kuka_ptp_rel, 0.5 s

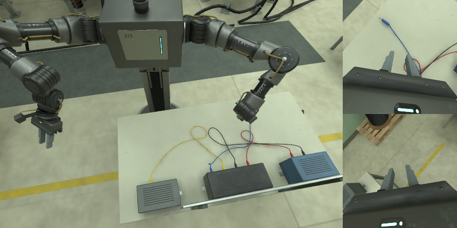R joints 128 41 -132 124 -74 -25 17, 563 -395 1156, 58 -33 -74, -50 -87 0, 32. L joints 100 56 -142 108 -79 -10 87, 325 566 923, -31 44 -84, 82 58 0, 32. Torso joints 824. Base. Camera 812 127 1828, -49 -1 -87, 1 100 -1

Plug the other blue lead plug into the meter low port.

R: PTP_REL {A1 0.22, A2 0.02, A3 0.07, A4 -0.03, A5 -0.07, A6 0.24, A7 -0.10}
L: PTP_REL {A1 -2.94, A2 3.29, A3 -2.07, A4 -9.12, A5 0.49, A6 9.56, A7 6.25}
SET_torso({t1 -1.7})
